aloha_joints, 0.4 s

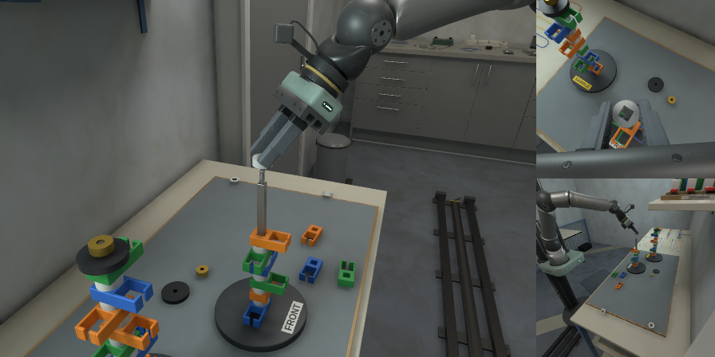R joints 24 36 62 88 -38 36 9, 664 243 336, 52 38 -77, 59 -80 0, 29. Torso joints 573. Base. Camera 496 734 566, 27 -84 -46, -95 -32 2
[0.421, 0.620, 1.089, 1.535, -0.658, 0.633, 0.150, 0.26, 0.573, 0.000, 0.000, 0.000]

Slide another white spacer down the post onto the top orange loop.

[0.415, 0.624, 1.072, 1.555, -0.667, 0.605, 0.159, 0.00, 0.573, 0.000, 0.000, 0.000]
